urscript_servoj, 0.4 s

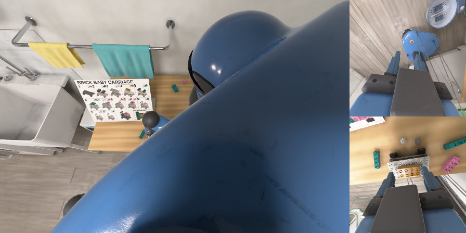R joints -18 -23 136 0 -113 71, 273 -152 104, 1 0 -100, -80 -61 0, 76. L joints 6 -26 135 0 -109 -6, 265 234 91, 0 0 -100, 0 -100 0, 40. Torso joints 831. Base. Head -53 66. Camera 66 -48 825, 24 -33 -91, -80 -60 0
servoj([-0.3170, -0.3954, 2.3649, -0.0006, -1.9640, 1.2363]) # right
rq_move(50) # right
servoj([0.0980, -0.4566, 2.3623, -0.0006, -1.9053, -0.0966]) # left
rq_move(145) # left
set_torso([0.831])
set_base([0.000, 0.000, 0.0000])
set_head([-0.9304, 1.1502])

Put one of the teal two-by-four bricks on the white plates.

servoj([0.0531, -0.3336, 2.3264, 0.0008, -1.9802, 0.4709]) # right
rq_move(34) # right
servoj([0.0972, -0.4557, 2.3611, -0.0007, -1.9053, -0.0959]) # left
set_base([0.000, 0.000, 0.0005])
